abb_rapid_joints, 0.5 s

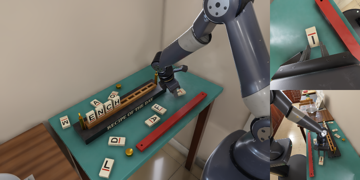R joints 2 44 92 -30 52 -52, 482 -104 37, -9 -39 -92, -94 33 -5, 33. Torso joints 519. Camera 83 506 626, 59 -52 -62, -68 -73 -3
MoveAbsJ [2.2,44.2,92.3,-29.9,52.3,-51.9], vmax, fine, tool0;
g_MoveTo 32.7;
Set_torso [519.4];

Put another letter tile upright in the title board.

MoveAbsJ [2.3,31.2,100.9,-17.0,34.6,-44.8], vmax, fine, tool0;
g_MoveTo 21.7;
